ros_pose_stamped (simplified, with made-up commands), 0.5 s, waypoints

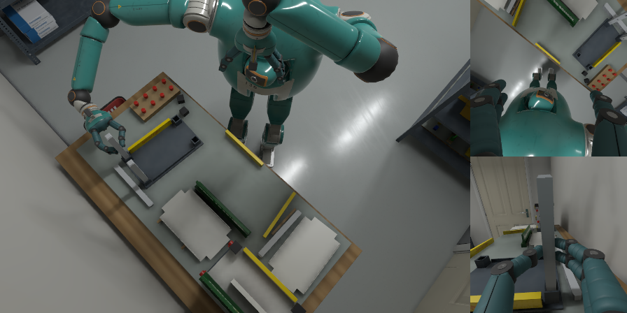R 457 -442 125, 64 77 0, 77 -64 -1, 12, tips 0 -14 145, 12 15 147, -12 15 147. L 302 -40 419, 1 0 -100, 0 -100 0, 126, tips 0 75 145, 12 -74 147, -12 -74 147. Base. Camera 774 -14 1092, -34 -4 -94, -16 99 1
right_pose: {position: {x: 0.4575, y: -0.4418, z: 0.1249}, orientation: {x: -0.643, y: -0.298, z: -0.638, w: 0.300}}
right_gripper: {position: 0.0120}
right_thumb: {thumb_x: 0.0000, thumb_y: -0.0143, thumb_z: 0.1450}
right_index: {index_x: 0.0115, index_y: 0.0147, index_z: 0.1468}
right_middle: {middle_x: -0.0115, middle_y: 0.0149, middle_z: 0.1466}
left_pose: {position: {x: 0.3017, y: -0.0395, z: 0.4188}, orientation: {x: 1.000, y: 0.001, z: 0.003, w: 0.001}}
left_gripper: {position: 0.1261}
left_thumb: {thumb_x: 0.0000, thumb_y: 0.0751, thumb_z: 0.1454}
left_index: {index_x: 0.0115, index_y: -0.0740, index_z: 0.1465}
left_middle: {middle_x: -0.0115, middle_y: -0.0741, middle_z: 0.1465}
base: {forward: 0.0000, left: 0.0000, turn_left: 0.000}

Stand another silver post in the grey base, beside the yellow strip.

right_pose: {position: {x: 0.4575, y: -0.4418, z: 0.1209}, orientation: {x: -0.643, y: -0.298, z: -0.638, w: 0.301}}
right_gripper: {position: 0.0004}
right_thumb: {thumb_x: 0.0000, thumb_y: -0.0135, thumb_z: 0.1452}
right_index: {index_x: 0.0115, index_y: 0.0137, index_z: 0.1469}
right_middle: {middle_x: -0.0115, middle_y: 0.0148, middle_z: 0.1476}
left_pose: {position: {x: 0.3015, y: -0.0396, z: 0.4187}, orientation: {x: 1.000, y: 0.001, z: 0.002, w: 0.002}}
base: {forward: 0.0000, left: 0.0003, turn_left: 0.000}
